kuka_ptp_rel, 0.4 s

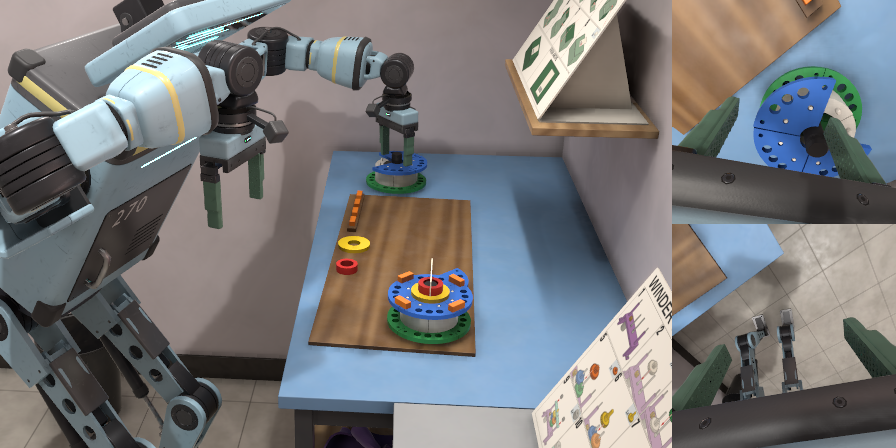R joints 152 42 -90 113 -60 100 -107, 410 -175 314, 0 0 -100, 0 -100 0, 110. L joints 91 100 -67 90 94 -82 -133, 350 667 100, 2 1 -100, -83 55 -1, 84. Torso joints 363. Base. Camera 1046 -1215 841, -38 83 -42, 91 41 0

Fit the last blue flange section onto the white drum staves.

L: PTP_REL {A1 -0.01, A2 -9.04, A3 5.09, A4 6.47, A5 -4.63, A6 -5.17, A7 16.38}
